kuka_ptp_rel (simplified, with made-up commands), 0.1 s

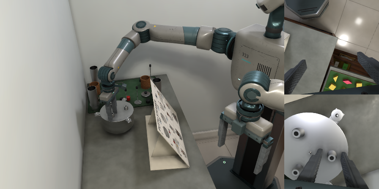R joints 96 59 -114 86 -86 71 -97, 624 -483 131, 0 0 -100, 84 55 0, 47. L joints 113 47 -94 109 -71 97 -118, 548 251 398, 0 0 -100, 0 100 0, 128. Torso joints 751. Base. Camera 1094 558 1050, -44 -69 -58, -82 57 -5

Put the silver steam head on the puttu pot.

R: PTP_REL {A1 -0.01, A2 -0.03, A3 0.00, A4 -0.05, A5 0.02, A6 0.00, A7 -0.02}
R: GRIP(49.4)
L: PTP_REL {A1 -0.02, A2 -0.01, A3 -0.01, A4 -0.05, A5 -0.01, A6 0.00, A7 -0.04}
